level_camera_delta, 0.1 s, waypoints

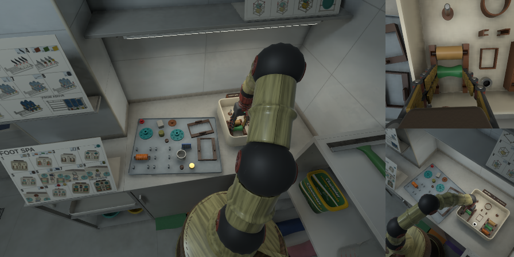R 262 837 633, 0 100 0, 99 0 15, 59. Base. Camera 1738, 0 81 59, 100 0 0

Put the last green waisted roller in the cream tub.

R500506500500500500490 B500500500
